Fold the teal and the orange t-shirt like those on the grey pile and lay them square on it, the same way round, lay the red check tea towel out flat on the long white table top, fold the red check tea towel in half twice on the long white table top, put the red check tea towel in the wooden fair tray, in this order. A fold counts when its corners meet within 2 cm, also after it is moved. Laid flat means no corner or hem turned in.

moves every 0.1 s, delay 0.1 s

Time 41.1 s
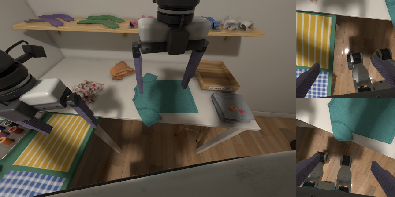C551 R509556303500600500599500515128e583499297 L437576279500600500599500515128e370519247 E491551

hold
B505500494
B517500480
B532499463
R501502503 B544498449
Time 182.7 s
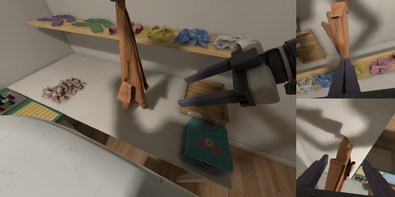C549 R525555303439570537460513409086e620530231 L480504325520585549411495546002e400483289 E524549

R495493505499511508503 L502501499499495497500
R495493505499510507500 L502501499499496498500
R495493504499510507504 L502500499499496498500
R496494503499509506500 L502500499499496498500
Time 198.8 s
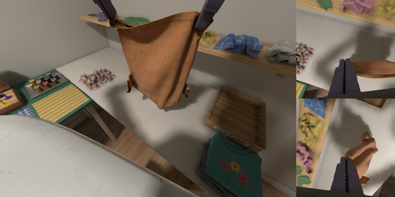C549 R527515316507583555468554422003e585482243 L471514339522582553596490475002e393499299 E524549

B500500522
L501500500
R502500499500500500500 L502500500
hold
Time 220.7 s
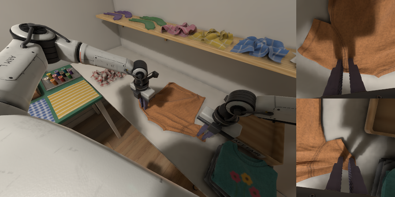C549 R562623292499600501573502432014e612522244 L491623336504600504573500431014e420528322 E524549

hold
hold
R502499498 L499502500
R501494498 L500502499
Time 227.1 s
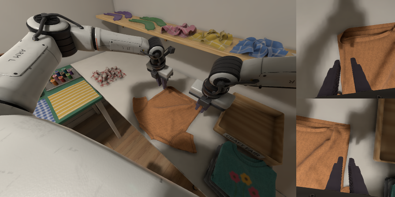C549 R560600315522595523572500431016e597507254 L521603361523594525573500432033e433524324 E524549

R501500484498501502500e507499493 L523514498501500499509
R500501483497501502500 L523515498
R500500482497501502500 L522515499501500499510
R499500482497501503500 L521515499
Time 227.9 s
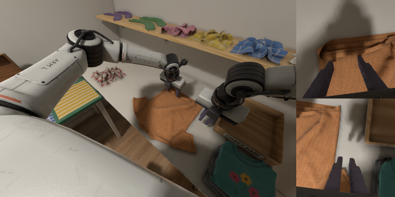C549 R559600299515598516570500429016e604507247 L539617360525593527573500432060e451532324 E524549

R494500478496501504514 L512514501502500498500
R493500481496501504500 L510510503502500498500
R494501484497501503500 L510504506502500498500
R495501486497501503500 L511501509502500498500
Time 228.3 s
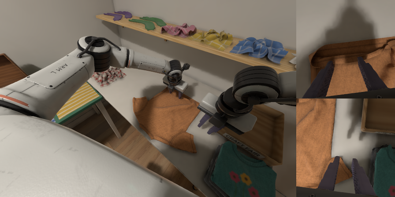C549 R556600291510599510569500428030e607507243 L544622361528591530573500432060e456536324 E524549

R495501487498501503503e503499495 L512500512
R495502489498501503500e502499496 L513500514502500499500
R496503491498501503500 L513500516502500498500
R496503491498501503500 L512500515502500498500
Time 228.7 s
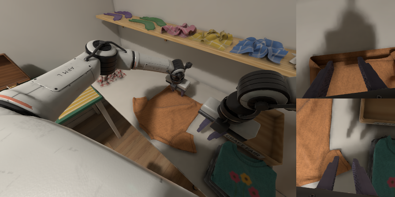C549 R554600285506600507568501427033e609507241 L549622367529590532573500432060e461538322 E524549

R496503491498501502500 L511500513502500498500
R496504491498501502500 L510499508
R497505491498501503503 L509499504502500498490
R497508490499501503500 L508494500502500498490
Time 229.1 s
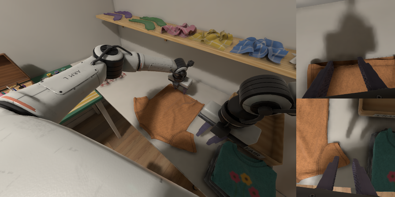C549 R553602281502600504567502426033e610508240 L554621371532589533573500432060e466540321 E524549

R497511490500500503500 L508489497502500499500
R497512492500500503500 L510485495502500499500
R497511493500500503500 L511486493
R499509496 L512489491501500500496
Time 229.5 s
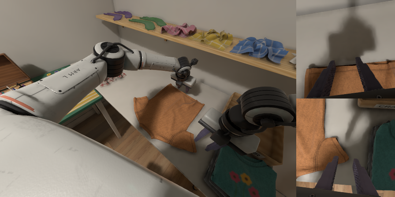C549 R551606278498600504567504425036e612511238 L558617370533587536573500432050e467538320 E524549

R499508497 L513492487501499501493
R499507498 L515493482
R499506499 L516494479500499501496
R499505499 L516496476
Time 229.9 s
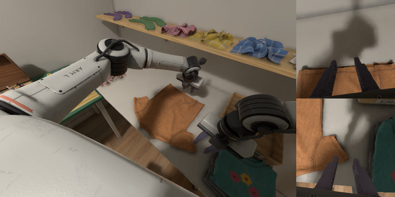C549 R551610276497600504567505425036e613514238 L564613363532587537574502432039e472536319 E524549

R500504499 L516496474500500502500
R500504499 L515496472
R499503500 L516497471500499501496
R499502500 L515499472500499501500
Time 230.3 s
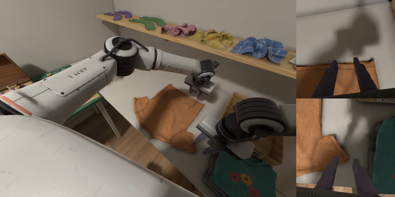C549 R551612276497600504567505426036e613515239 L571611352530588538574503433035e478534315 E524549

R500502500 L515499474
L513499476500500501500
L512499478
L507500487
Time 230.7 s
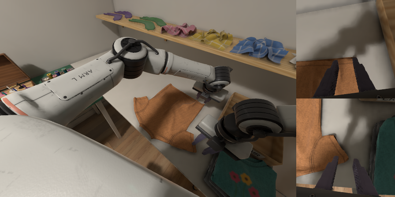C549 R551612276497600504567505426036e613515240 L577611340529588538574505433035e484533311 E524549

L503500496500500500497
L500500500
L500500500500500500497
hold
L500500501500500500497
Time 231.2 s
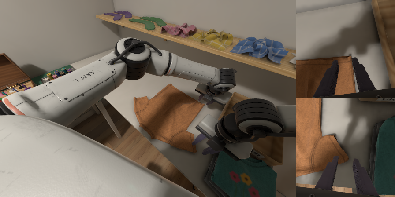C549 R551612276497600504567505426036e613515239 L578611338528588538574505433035e487533310 E524549

hold
hold
R500505500 L502505500
R500510500e498502504 L504510501
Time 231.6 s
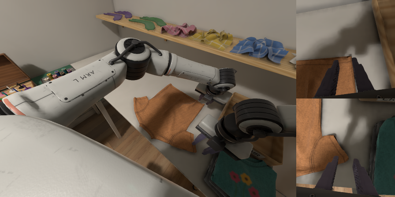C549 R551612276497600504567505426036e613515240 L578611339528588538574505433032e487533310 E524549

R499514500 L505514501
R499516501 L506516502
R500518500 L507517502
R501517500 L507517502
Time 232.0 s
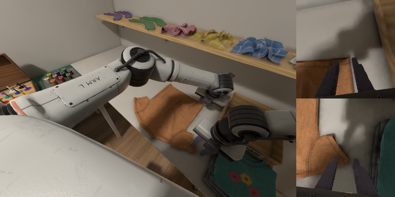C549 R550619276497600504567505426036e612517242 L581617339528588538574505433032e489537308 E524549

R500514500 L506515502
R500511500500500500495 L504511502500500500497
R499507501 L502506501
R498502501501500501491 L500502502
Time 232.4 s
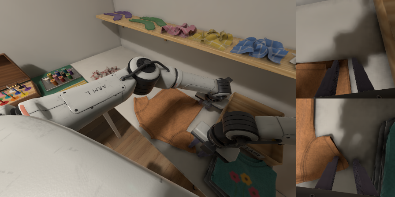C549 R551624276497600504567505426037e612521244 L583623340528588538575505434032e493542304 E524549

R498503502 L499503502501499501500
R497503503501500501486 L498502502501499501492
R497503504501500501500
R498502503501500501492 L498503502500500501494
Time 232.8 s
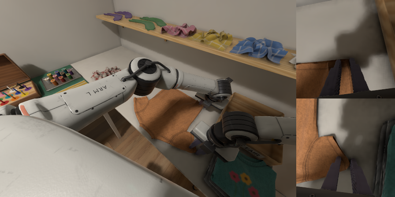C549 R550624277496600505567506426023e612522244 L583623341527588539575507434021e493542304 E524549

R498503503501500502500 L497502503
R499503502501500501497 L498503502500499501497
R498503502 L498503503
R498503502500501500496 L498503502500500500496
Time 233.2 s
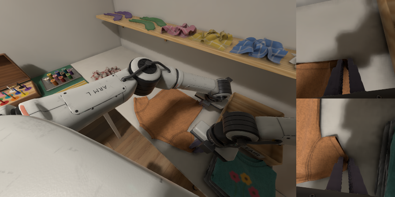C549 R549624278495600506567508426012e612522244 L582623341526588540575508435012e493542304 E524549

R498503502 L497503503
R499503501
L498503502
R500503501500500500497 L498503502500499501497
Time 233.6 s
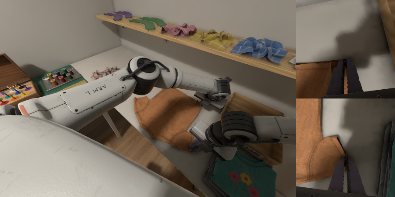C549 R548624279495600507566509425008e612522244 L582623342526588540575507434007e493542304 E524549

hold
R500503500500500500504 L498503501500500500505
hold
R500503500499500500495 L499504501499500501495
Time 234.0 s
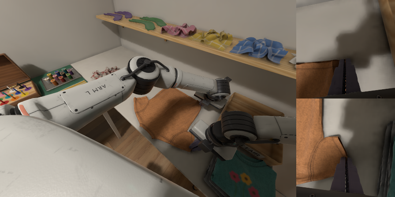C549 R548624279494600507566509425003e612522244 L581623342526588541575508435003e493542305 E524549

hold
hold
L499503501500500500500
R500503500 L499503500
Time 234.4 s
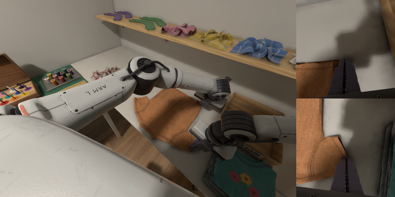C549 R548624279494600507566509425003e612522244 L581623342526588540575508435003e493542304 E524549

hold
hold
hold
R498499502500499500500 L499502502499500500500
R495494505 L498500503498501499500
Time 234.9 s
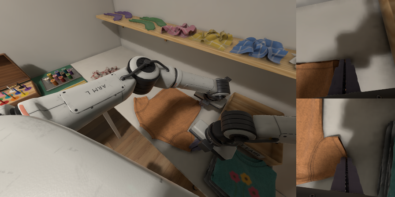C549 R548624279494600507566509425003e612522244 L581623342526588540575508435003e493542305 E524549

R493490508500500499500 L498498504498501498500
R492487508500500498500 L498496505498501498500
R490485508500499498500 L498495505498502498500
R489484510501499498500e488487510 L497495505497502497500
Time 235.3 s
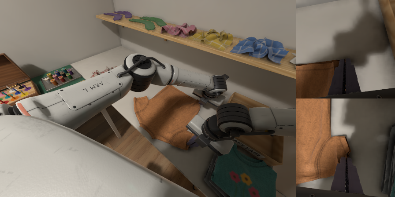C549 R545619282496600507567507426003e609520247 L580621344529588537574504433003e490541307 E524549

R489484511e486486510 L497495505497502497500
R488484512500500498500e486489511 L497494506497502497500
R487484512500499498500 L496494505497503497500
R487483513501499497500 L495494505497503496500
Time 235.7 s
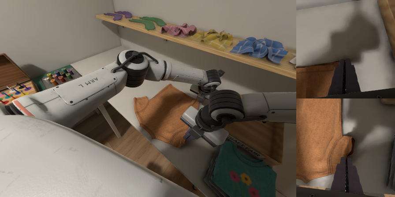C549 R540612287499600507568506427003e603515252 L579619346534588532572498431003e485540310 E524549

R486482514501499497500 L495494506496503496500
R484481514501499497500 L494494506496502496500
R484481515502499497500 L494496506496502496500
R484482515502499496500 L494496505497503496500
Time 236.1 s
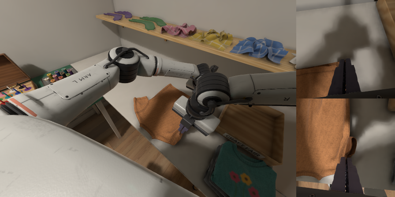C549 R533604293503600509569504428003e596511257 L576616348540588526569490428003e479540315 E524549

R484487515502499496500 L494499505497503497500
R485492514501498497500 L494501506496503496500
R485497514501498498500 L494503506496503496500
R486501514502499498500 L494504505497503496500
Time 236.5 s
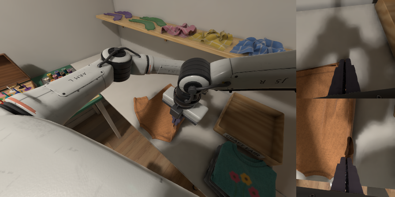C549 R526599299508599511571502429003e586508262 L574616351546586519565482426003e473541318 E524549

R486505513 L494504505497502496500
R487508512502499499500 L494504505497502497500
R488511512 L495503505497502497500
R489512511502499499500 L496503505497502497500
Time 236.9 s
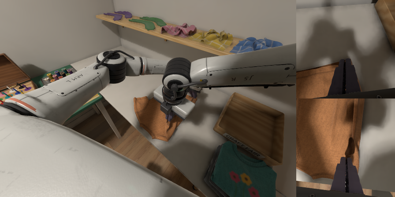C549 R520601305511599513572502430003e579509266 L571617353551585514561475425003e468544319 E524549

R489514510 L496504505497502497500
R490515510501499499500e484506507 L496503504498502498500
R491515508501499499500 L496504503498502498500
R492515507 L497503503498501498500
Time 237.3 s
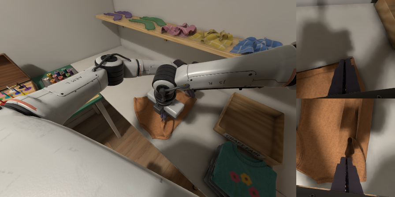C549 R516608309512598515573502431003e572513270 L570619355555583509558470424003e465547320 E524549

R493515506501499499500 L498503502499501498500
R495513506 L499502501499501498500
R497508503 L499501501499501499500
hold
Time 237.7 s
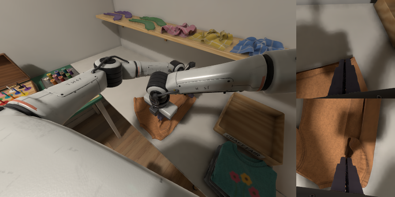C549 R513613312513598516573501432003e567516272 L569620356557582506556467424003e463550320 E524549

R500500500
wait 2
L500501500500500500510
R500500500 L499501501500500500515
L498501502
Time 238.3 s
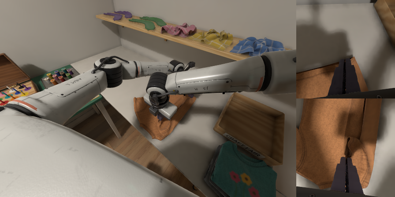C549 R513614312513598516573502432003e567517272 L569620356557582506556467424003e463550320 E524549

L496500503500500500514
L494500505500499501500
L492500508501497501504
L489499511502496501500
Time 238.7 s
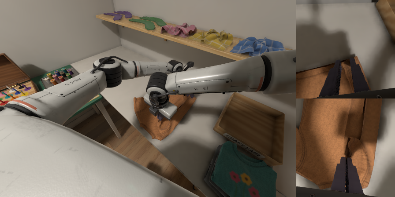C549 R513614312513598516573502432003e567517272 L567620357557582506556467424022e463550320 E524549

L487498512502496502500
L485493510502494504500e494484505
L484487508503492507503
L483478506503491508500
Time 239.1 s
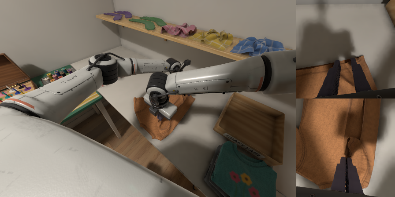C549 R513614312513598516573502432003e567517272 L561619362553584513563472427026e459546322 E524549

L481475506503490508500
L477477508503491507500
L475482509501493507500
L469485510499495506500
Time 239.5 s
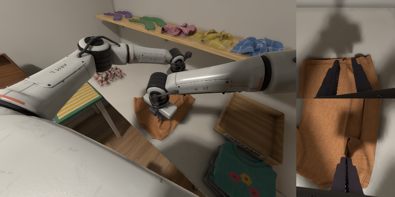C549 R513614312513598516573502432003e567517272 L553609365541588524575483436029e456535324 E524549

L464486511498496505504
L458487513497497505500
L454488513497497505500
L451489514497497505500
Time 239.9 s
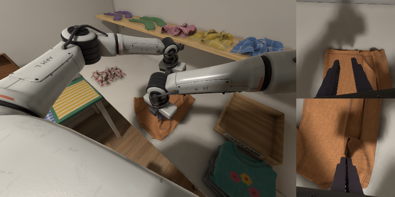C549 R513614312513598516573502432003e567517272 L537603370532592524580488441029e447529325 E524549

L450491513497497505506
L450492513497496505500
L451493512497496505500
L454495509498497505500
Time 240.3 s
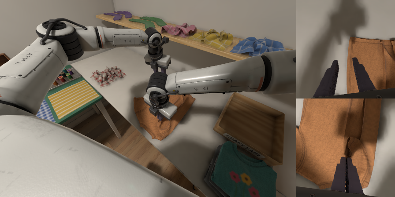C549 R513614312513598516573502432003e567517272 L516598376524594522584491446035e434527325 E524549

L456497507498497505500
L459499505496498505500e482495496
L461500503494499504500
L462500501494499504500
